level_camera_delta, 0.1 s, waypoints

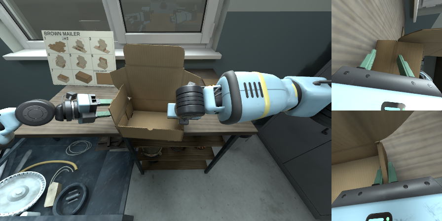R 64 360 321, 2 85 53, 100 1 -5, 9. L -203 311 323, 75 43 51, 51 -86 -2, 59. Base. Head 0 45. Camera 1148, 0 71 71, 100 0 0

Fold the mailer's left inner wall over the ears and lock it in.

R499502499500499499491 L533492500500500513507 B500500500 E497499
